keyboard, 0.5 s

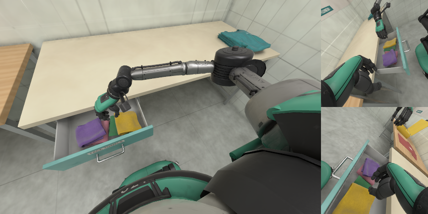R -198 440 235, 0 100 1, -95 0 -31, 21, tips 15 28 124, 21 64 125, 4 65 125, -13 65 121, -28 67 109. L -541 324 62, 8 99 7, -63 10 -77, 37, tips 15 -21 125, 21 -72 125, 4 -73 126, -12 -72 121, -27 -75 109. Base. Head -23 49. Camera 1266, 5 83 56, 100 -6 0

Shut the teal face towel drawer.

R> d55 r5 s32 k1 e5 j5 x15 thumb 0 6 0 index 0 -5 0 middle 0 -6 0 ring 0 -6 0 little 0 -5 0
